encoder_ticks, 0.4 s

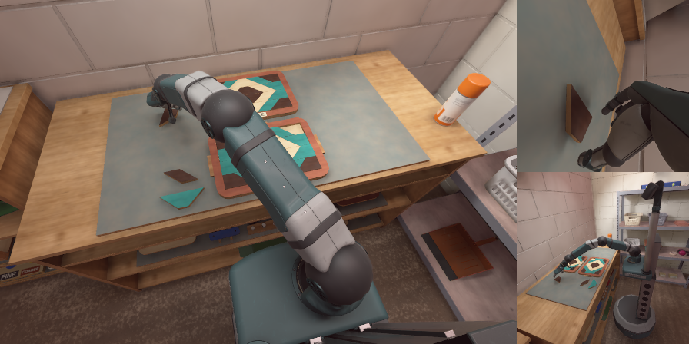R joints -27 61 58 15 -51, 775 340 72, 50 -27 -82, 42 90 -5, 46, tips 15 5 125, 15 89 125, 6 44 74. Torso joints 620. Base. Head -13 57. Camera 8 158 712, 53 -12 -84, -22 -98 0
1745,2737,2704,2219,1469,46,15,5,125,15,89,125,6,44,74,620,0,0,2048,1905,2701

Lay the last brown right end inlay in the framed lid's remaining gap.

1748,2768,2718,2106,1403,46,16,5,125,15,89,125,6,44,74,620,0,0,2048,1905,2700
